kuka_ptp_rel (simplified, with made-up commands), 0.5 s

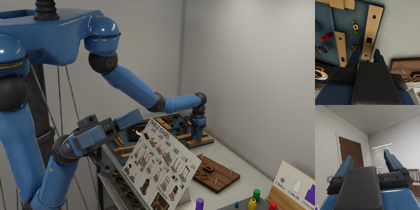R joints 8 10 144 0 -28 0, 527 -279 640, 80 -11 59, -14 -99 0, 94. L joints 71 41 45 0 -86 -12, 272 764 60, 0 0 -100, 85 -53 0, 43. Torso joints 707. Base. Camera 892 -756 943, -46 80 -40, 86 51 3

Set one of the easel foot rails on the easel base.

R: PTP_REL {A1 0.11, A2 -0.02, A3 0.01, A4 0.15, A5 0.02, A6 -0.05}
L: PTP_REL {A1 0.05, A2 3.78, A3 -11.94, A4 0.34, A5 7.58, A6 -0.09}
